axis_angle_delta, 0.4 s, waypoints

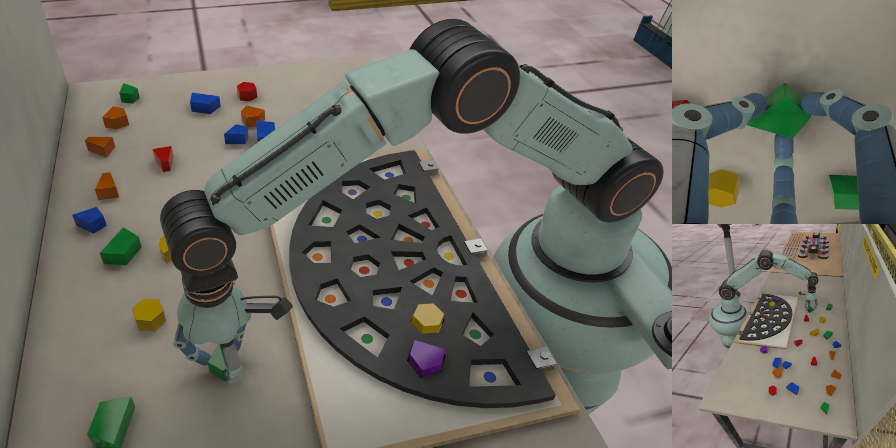R 604 92 29, 0 0 -100, 69 72 0, 34, tips 0 -25 146, 22 12 146, -22 12 146. Base. Camera 576 585 742, -19 -70 -69, -97 24 2

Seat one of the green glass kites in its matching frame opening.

position: 0.0 0.0 2.6; gripper: 1.8; thumb: 0.0 0.8 -0.3; index: -1.1 -0.5 -0.4; middle: 1.1 -0.6 -0.5
base: 0.0 0.0 0.0
